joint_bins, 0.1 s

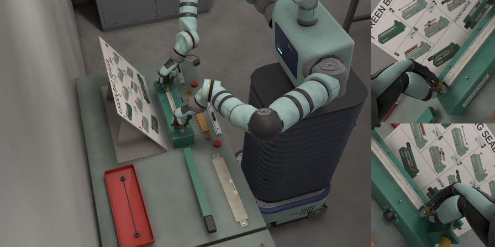R joints 112 60 -117 117 62 -52 107, 522 -147 95, 0 0 -100, 98 18 0, 12, tips 12 31 104, 18 55 105, 3 56 105. L joints 97 52 -93 113 70 -74 108, 522 75 95, 0 -1 -100, -99 17 0, 12, tips 12 -32 104, 18 -56 106, 3 -56 105. Torso joints 214. Base. Camera 744 1012 1245, -16 -63 -76, -96 27 -3

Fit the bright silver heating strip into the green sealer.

126 127 128 127 125 128 129 0 128 128 128 128 128 128 128 128 128 126 127 128 127 126 129 128 0 128 128 128 128 128 128 128 128 128 128 128 128 128
